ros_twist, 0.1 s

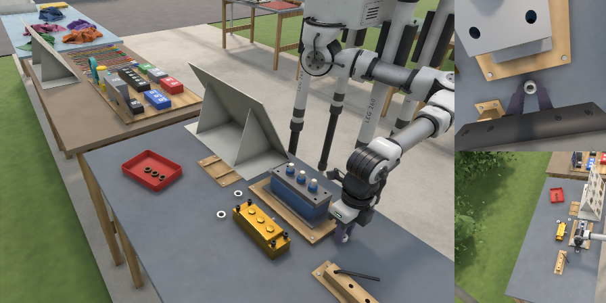R 501 363 23, 0 0 -100, -100 1 0, 24. Base. Camera 1037 599 639, -48 -66 -58, -81 58 0

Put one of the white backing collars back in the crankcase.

twist: {linear: {x: 0.003, y: -0.079, z: 0.168}, angular: {x: 0.00, y: 0.00, z: 0.00}}
gripper: {position: 0.017}
cmd_vel: {linear: {x: 0.000, y: 0.000}, angular: {z: 0.00}}
